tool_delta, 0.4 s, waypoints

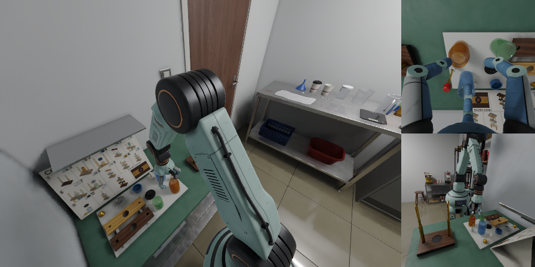R -174 640 391, -1 100 0, -95 -1 -30, 68, tips 0 -42 147, 36 21 146, -36 21 146. Base. Camera 781, 0 64 77, 100 0 0

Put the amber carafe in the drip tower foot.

R495475500500500499501t500501499i500500500m500500500 B500500500
